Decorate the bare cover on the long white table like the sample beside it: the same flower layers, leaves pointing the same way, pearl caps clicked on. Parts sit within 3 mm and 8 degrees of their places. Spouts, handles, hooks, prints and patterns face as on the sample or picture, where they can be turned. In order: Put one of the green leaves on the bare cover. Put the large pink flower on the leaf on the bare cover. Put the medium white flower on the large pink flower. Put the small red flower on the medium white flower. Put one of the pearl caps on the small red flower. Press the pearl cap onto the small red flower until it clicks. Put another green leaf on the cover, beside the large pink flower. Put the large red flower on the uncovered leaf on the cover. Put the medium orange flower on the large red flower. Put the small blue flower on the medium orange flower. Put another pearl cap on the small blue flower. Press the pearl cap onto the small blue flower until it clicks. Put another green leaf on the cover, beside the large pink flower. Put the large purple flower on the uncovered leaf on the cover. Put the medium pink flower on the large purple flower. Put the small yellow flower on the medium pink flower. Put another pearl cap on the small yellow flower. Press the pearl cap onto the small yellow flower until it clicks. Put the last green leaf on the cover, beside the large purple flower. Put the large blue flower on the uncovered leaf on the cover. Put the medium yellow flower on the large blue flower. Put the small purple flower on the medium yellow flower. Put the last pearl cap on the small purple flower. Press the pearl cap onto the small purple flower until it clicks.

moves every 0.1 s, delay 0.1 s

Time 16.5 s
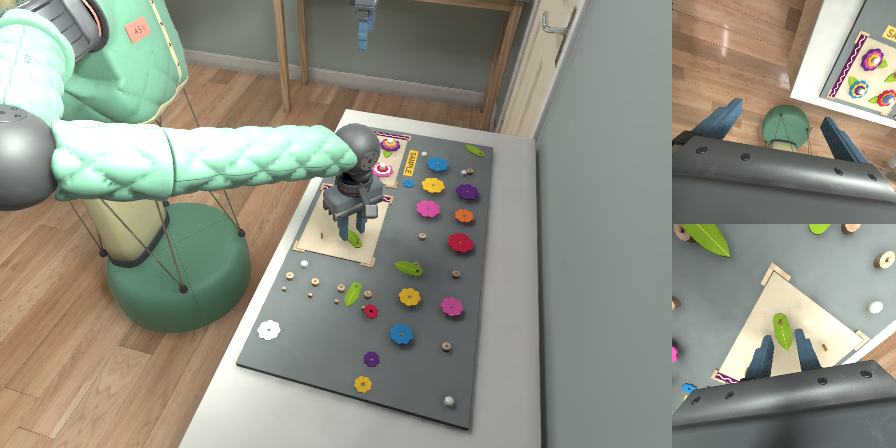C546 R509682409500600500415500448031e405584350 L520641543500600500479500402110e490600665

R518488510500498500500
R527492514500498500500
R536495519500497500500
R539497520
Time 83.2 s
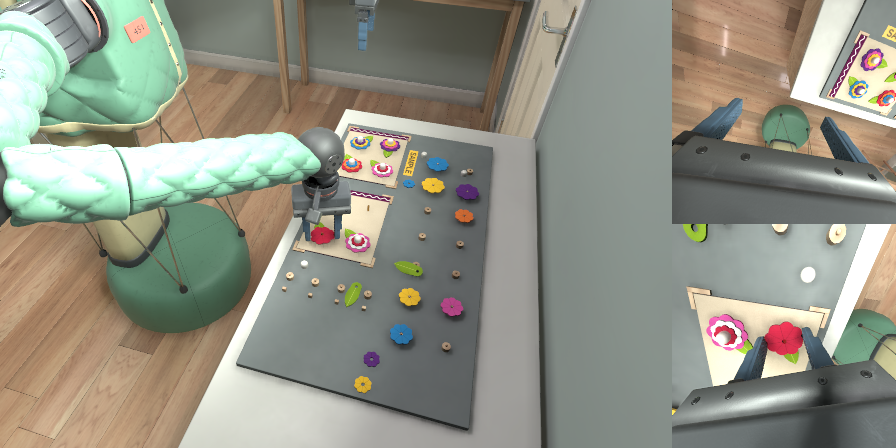C546 R493685409500600500401500489056e391591344 L520641543500600500479500402110e490600665

hold
hold
hold
R499496501
R500493501
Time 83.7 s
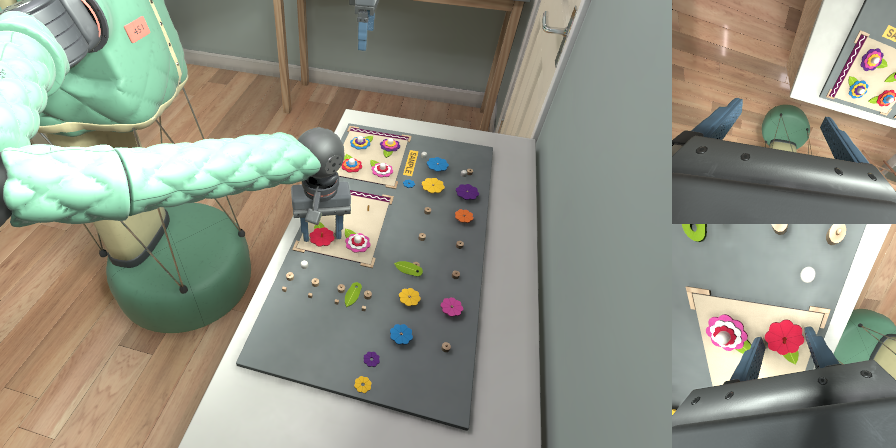C546 R493685409500600500401500489056e391591343 L520641543500600500479500402110e490600665

R500490501
R500487501
R503486502500498500500
R509486503500496500489
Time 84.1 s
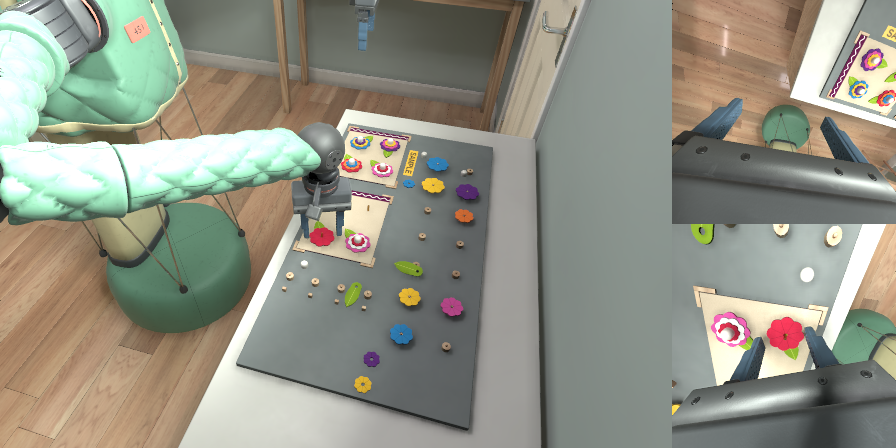C546 R493682409500600500401500489056e390590343 L520641543500600500479500402110e490600665

R522489506500494500500e527492510
R534492508500493500500e539492515
R545495510500492500500e547493519
R551497511500491500500e554496524
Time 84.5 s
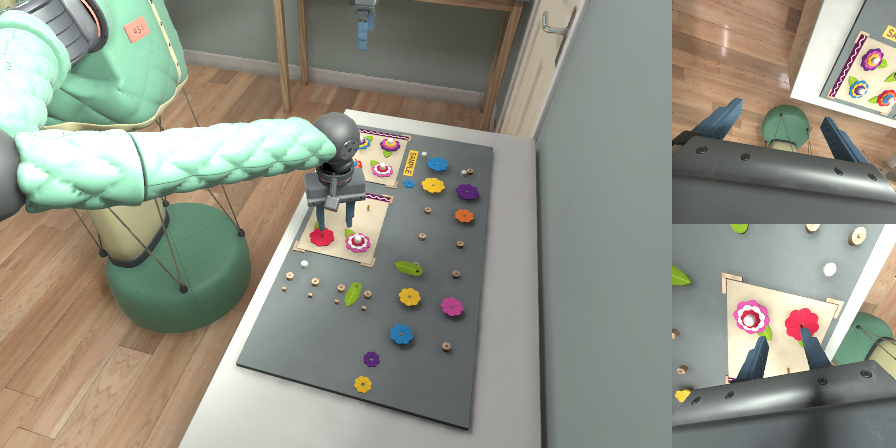C546 R504678411500600500402500480045e403587348 L520641544500600500479500402110e490600665

R553498512499491500500
R554498512499491500500
R553498512500491499500
R554498512500491499500e550506531
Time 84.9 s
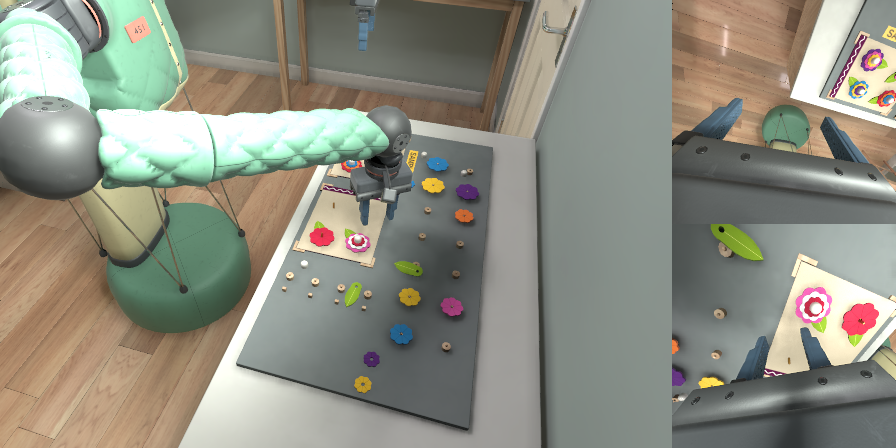C546 R527678416499600500405499467045e423586359 L520641543500600500479500402110e490599665

R554498511500491499500e550506534
R555498511500491499500e550507537
R554498511500491499500
R551498511499491499500
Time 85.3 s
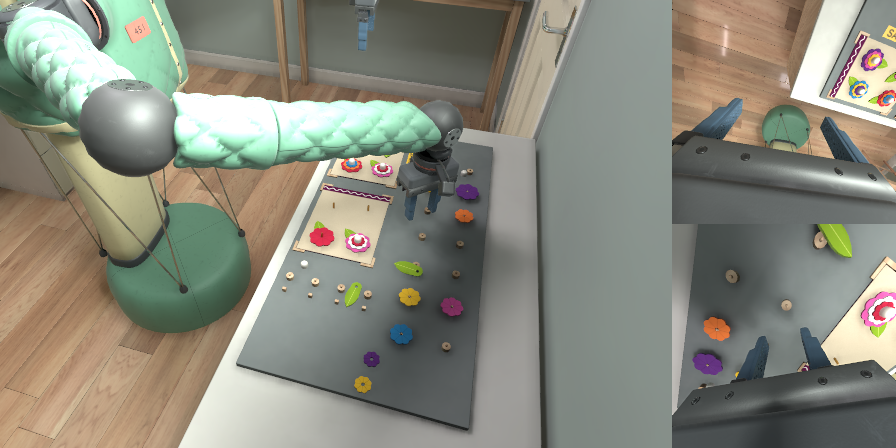C546 R548678420499600501410500457045e436587368 L520641544500600500479500402110e490600665

R544500509499491499500
R535501507500492499500
R522504504500492499500
R511504501500492499500
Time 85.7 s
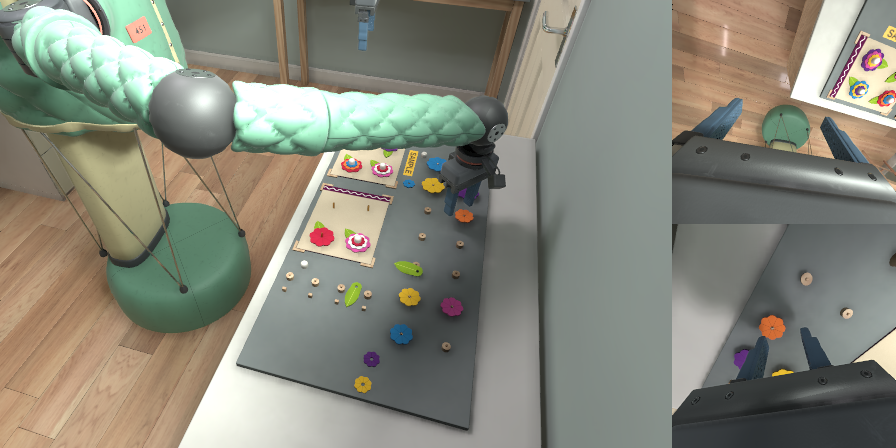C546 R568679424499600500417500444045e452592383 L520641544500600500479500402110e490599666

R503504499500494499500
R500503500500496500500
hold
hold
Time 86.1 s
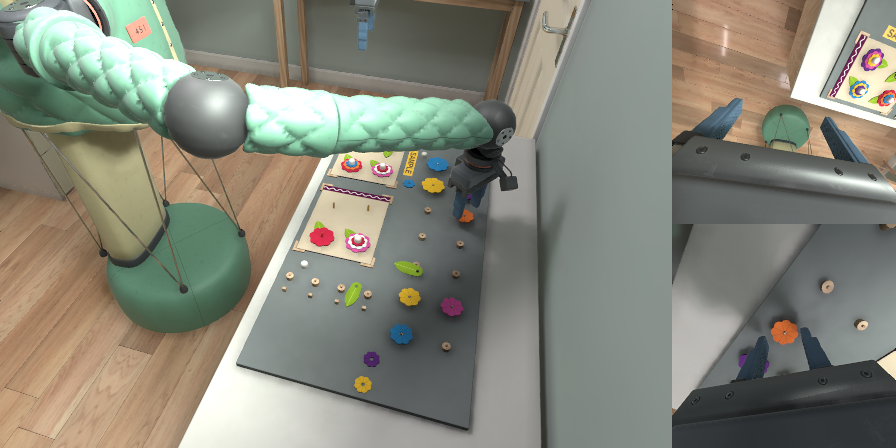C546 R570681424500600500422500438045e453593384 L520641544500600500479500402110e490599666

hold
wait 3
R498499498
hold
hold
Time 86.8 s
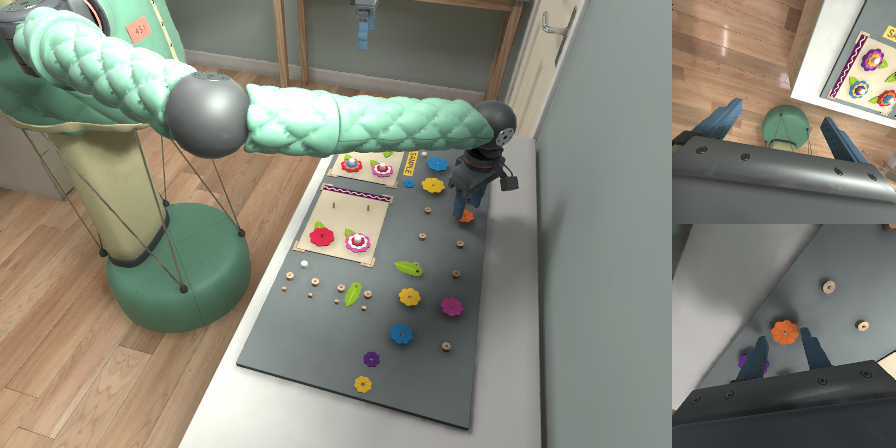C546 R570681424500600500422500438045e453593383 L520641544500600500479500402110e490599666

hold
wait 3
R499501500500499499500
R499505500
R499507500500499500500
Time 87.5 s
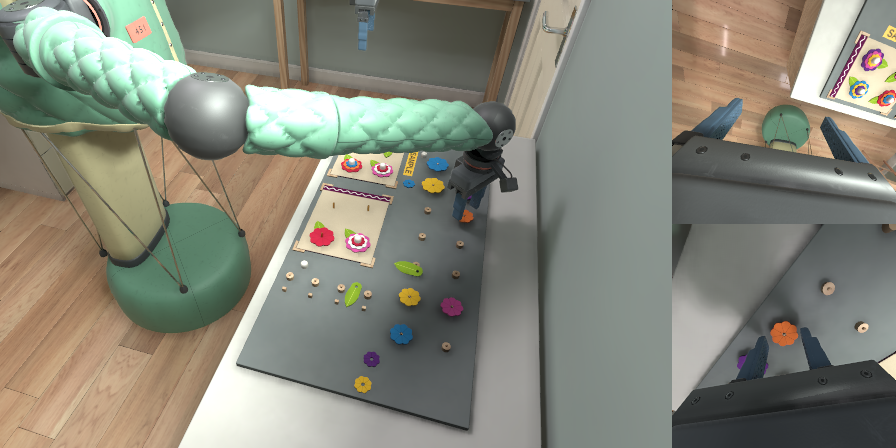C546 R570682424500600500422500437045e453593383 L520641544500600500479500402110e490599666

R499506500
R499504500
R498502499
hold
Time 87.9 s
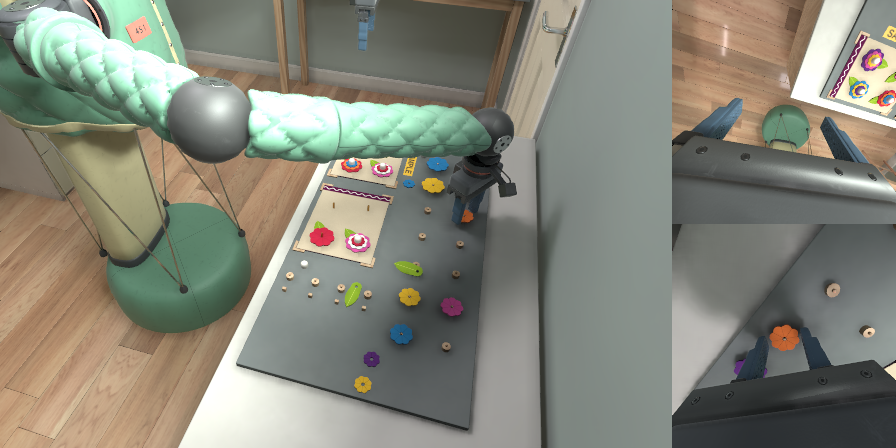C546 R570685424500600500423500437045e453595383 L520641544500600500479500402110e490599666

hold
R499499500500500500490
hold
hold
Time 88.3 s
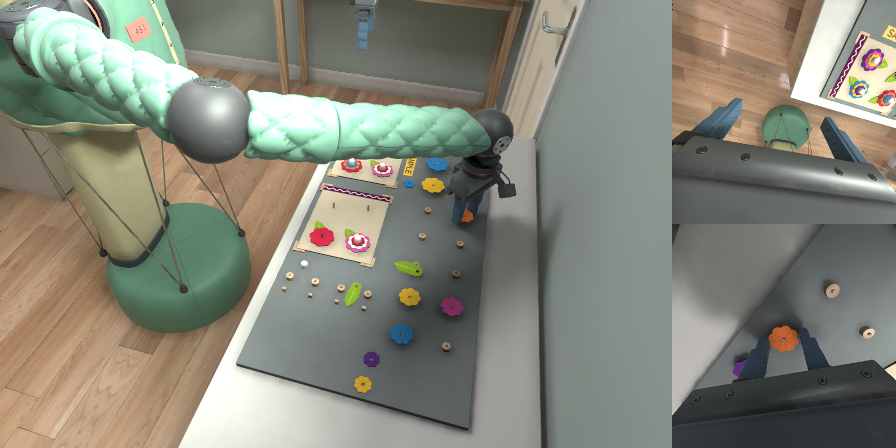C546 R570685424500600500423500437036e453595383 L520641544500600500479500402110e490599666

hold
R499497500
R499494500
R498491500
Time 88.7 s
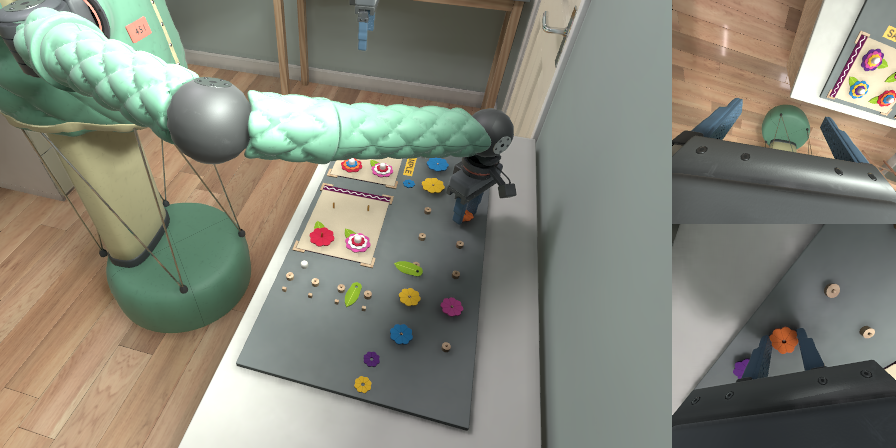C546 R570684424500600500423500437036e453595383 L520641544500600500479500402110e490599666

R496487500
R493484499500501500500
R483485498500502499500
R472488496500502500500
